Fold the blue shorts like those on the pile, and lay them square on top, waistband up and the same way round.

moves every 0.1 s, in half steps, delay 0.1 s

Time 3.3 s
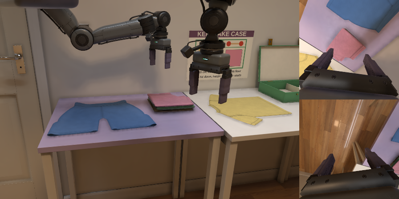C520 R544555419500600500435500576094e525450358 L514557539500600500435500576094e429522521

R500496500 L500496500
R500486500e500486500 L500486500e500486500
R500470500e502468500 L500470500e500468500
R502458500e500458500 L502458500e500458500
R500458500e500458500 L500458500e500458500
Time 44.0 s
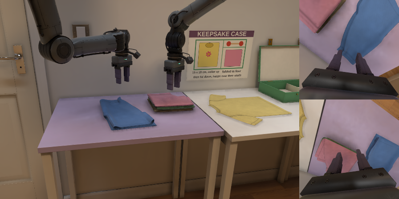C520 R530577517500600499437500422044e582467485 L468578540500600500437500422044e419526467

B510448573
B509451569
B508454564
B507459557
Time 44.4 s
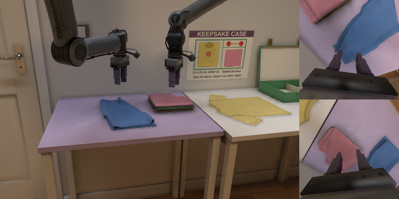C520 R531577528500600500456500410044e590467508 L466578536500600500456500410044e435526454

R500500500 B506464550
B505470542
B503476534
B502482526
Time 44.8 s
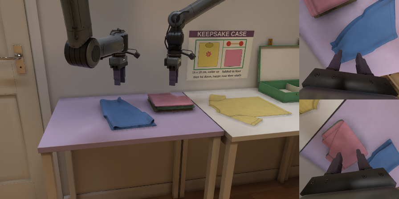C520 R531577535500600500470500405044e592467526 L466578534500600500469500405044e447526447

B502488517
B501494507
hold
hold
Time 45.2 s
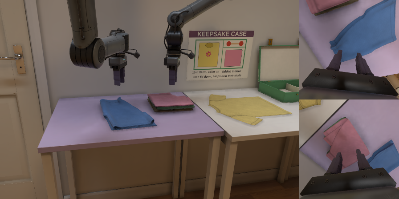C520 R531577537500600500474500404044e592467532 L465577533500600500473500404044e452526446

hold
hold
hold
R495500496500498500500 L500500497500506500500
R492502494500496500500 L498502493500514500500
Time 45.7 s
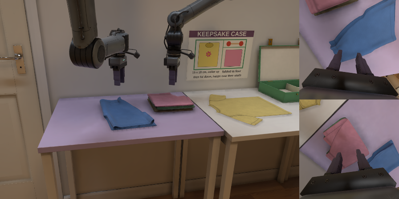C520 R531577537500600500474500404044e592467532 L465578533500600500473500404044e452526446

R489502492500496500500 L496502492500518500500
R489502492500496500500 L496502492500518500500
R489502492500494500500 L497502490500520500500
R487502491500494500500 L498504489500522500500
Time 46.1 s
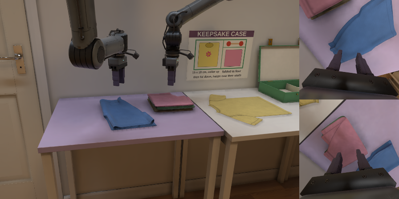C520 R529578536500600500476500403044e590468532 L465578532500600500462500407044e452527444

R487502491500496500500 L496504489500522500500
R487502491500496500500 L494502491500522500500
R487504491500494500500 L496504489500524500500
R486504489500492500500 L498504489500526500500
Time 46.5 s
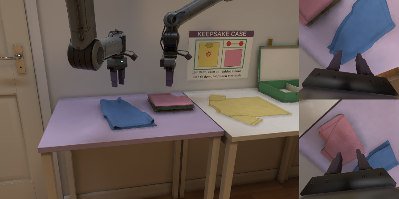C520 R526578534500600500480500402044e588468532 L464579529500600500447500415044e451527441

R484504488500492500500 L497504488500526500500
R486504489500494500500 L496504489500526500500
R486504489500494500500 L496506489500528500500
R484504488500492500500 L496506489500528500500
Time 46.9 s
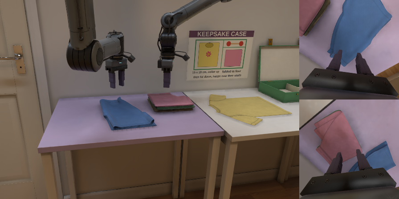C520 R523579531500600500486500401044e585469532 L463580527500600500431500428044e452528438

R483506490500492500500 L497506488500530500500
R483506490500494500500 L495506486500530500500
R481506489500492500500 L495506486500530500500
R481506489500492500500 L495506486500532500500
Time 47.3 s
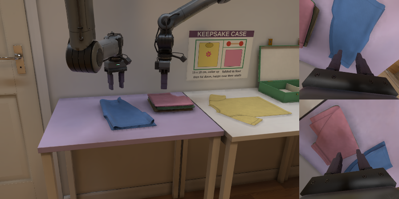C520 R519580529500600500491500400044e581471532 L462581524500600500416500445044e452528434

R481508489500492500500 L497506488500532500500
R482508487500492500500 L497508488500532500500
R481506489500492500500e479498502 L495508486500534500500
R480506490500492500500 L495508486500534500500
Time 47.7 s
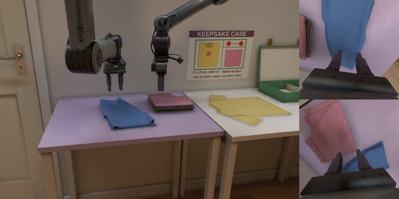C520 R515582526500600500498500400044e577472532 L461582521500600500405500467044e452528431

R482508491500492500500 L497508488500532500500
R481508489500492500504 L497508488500532500504
R481508489502494501500 L497508488500534500500
R480508490502496501509 L494510488500534500509
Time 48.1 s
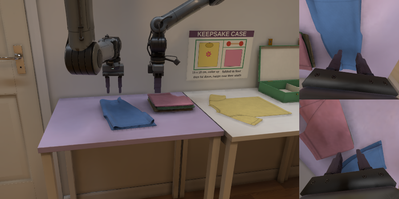C520 R511584524501600500504500400044e572473532 L461584518500600500400500493044e453528428

R482510491500496500500 L494510488500534500500
R480510490500494500505 L497508488500534500505
R481510489 L497508488500534500500
R483510490500496500504 L497510488500534500504
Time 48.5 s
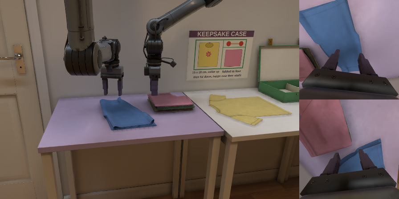C520 R507586521500600500508500400058e567475531 L460586516500600500402500519058e453528425

R482510491500494500500 L496512489500532500500
R482512491 L496512489500532500500
R482512491500496500500 L497510490500532500500
R483512490500494500500 L498510489500532500500
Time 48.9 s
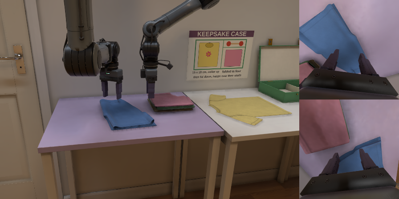C520 R502588519500600500511500401062e563477529 L459589513500600500410500544062e453528423

R483512493 L497512490500532500500
R483512493500496500500 L496512489500530500500
R485510494500496500500 L497510490500530500500
R483510493500496500500 L499510492500528500500
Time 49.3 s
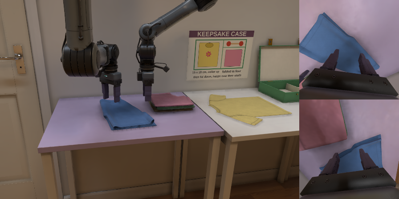C520 R499591517500600500514500401062e559479528 L458591511500600500423500564062e453528422

R485512494500496500500 L498512493500528500500
R485512494500496500500 L496512492500528500500
R486510495500496500500 L499510492500526500500
R486510495500496500500 L499510492500524500500
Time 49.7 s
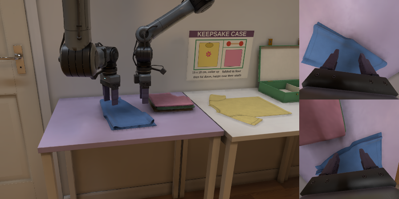C520 R495593516500600500517500402062e555481526 L458594509500600500439500579062e451528421

R486510495500496500500 L498512493500524500500
R488510493 L498510493500524500500
R488510493500498500500 L499508494500522500500
R489510494500496500500 L499510494500520500500
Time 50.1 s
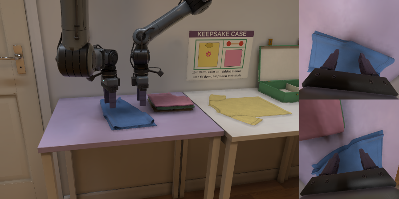C520 R492596515500600500520500402062e552483524 L457596507500600500455500589062e450528420

R490510497 L499510494500520500500
R490508497500498500500e486500495 L498508496500518500500
R491508496e486498495 L498508496500518500500
R491508498500498500500 L498506496500516500500
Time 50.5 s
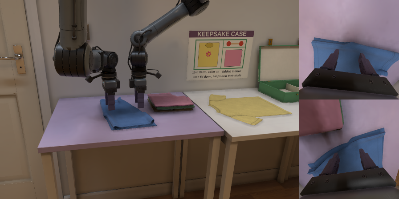C520 R490598513500600500522500402062e548484522 L457598506500600500469500595062e448528420

L500504497
L500502500500502500500
L500500500
R500500500
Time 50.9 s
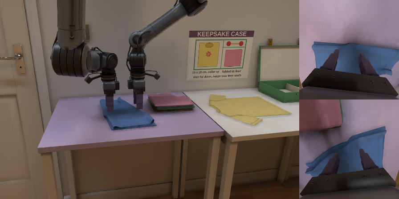C520 R489599513500600500523500403062e547484522 L457599505500600500477500597062e446527420

hold
hold
R500506500 L500506500
R500512500 L500512500
R498516499 L500516500
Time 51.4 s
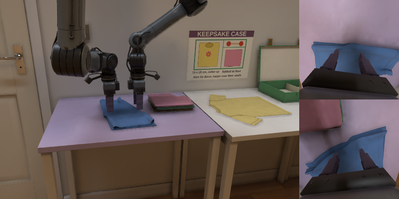C520 R489600513500600500523500403062e547485521 L457600505500600500477500597062e445527420

R498518499502498501500 L500518500
R500520500 L500520500
R500520500 L503522500
R500520500 L500520500
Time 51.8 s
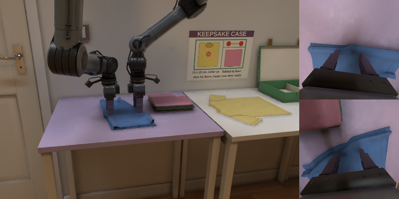C520 R489604513500600500524500403062e546487519 L457605505500600500477500597062e443527422

R500520500 L500518500
R500516500 L502516501
R500514500 L500514500498500499500
hold
